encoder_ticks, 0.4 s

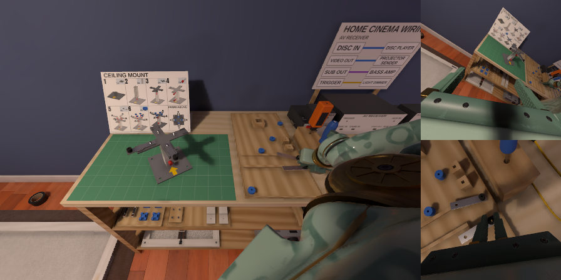R joints 59 122 -104 132 39 -49 -60, 198 -585 48, 27 -41 -87, -85 -53 -1, 14. L joints -31 46 82 140 -91 96 -30, 292 367 317, 67 -56 -49, -46 -83 32, 110. Torso joints 310. Base. Head -40 43. Camera 141 -53 530, 57 -47 -68, -64 -77 0
2723,3435,867,3544,2487,1496,1371,14,1697,2566,2986,3642,1018,3140,1712,110,310,0,0,2048,1599,2532

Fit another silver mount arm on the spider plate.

2696,3466,915,3563,2527,1504,1341,0,1697,2567,2986,3642,1018,3140,1712,110,310,0,0,2048,1599,2532
